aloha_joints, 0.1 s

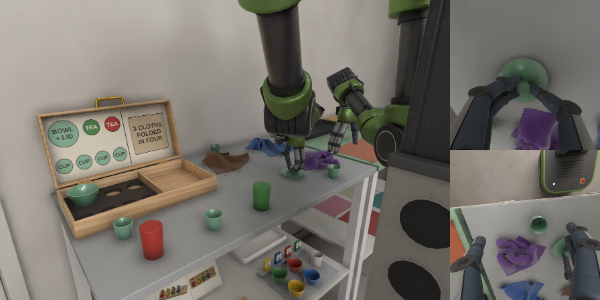R joints 33 -16 131 -33 -90 -130, 299 -432 973, 0 0 -100, 0 100 0, 126, tips 0 -75 146, 12 74 147, -12 74 147. L joints -61 33 53 -32 -60 -124, 424 -304 880, 0 0 -100, 96 -27 0, 13, tips 0 15 145, 12 -16 146, -12 -15 146. Torso joints 718. Base. Camera -204 505 1290, 75 -58 -32, -62 -79 -1
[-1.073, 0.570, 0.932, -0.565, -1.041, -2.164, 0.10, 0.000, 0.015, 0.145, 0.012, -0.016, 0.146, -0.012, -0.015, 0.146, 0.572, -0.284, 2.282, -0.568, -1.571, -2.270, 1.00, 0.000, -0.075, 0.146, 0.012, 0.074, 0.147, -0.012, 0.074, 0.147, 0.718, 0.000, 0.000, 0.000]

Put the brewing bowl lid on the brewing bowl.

[-1.069, 0.543, 1.087, -0.529, -1.148, -2.243, 0.00, 0.000, 0.008, 0.142, 0.012, -0.010, 0.144, -0.012, -0.009, 0.144, 0.572, -0.285, 2.283, -0.568, -1.571, -2.270, 1.00, 0.000, -0.075, 0.146, 0.012, 0.074, 0.147, -0.012, 0.074, 0.147, 0.718, 0.000, 0.000, 0.000]
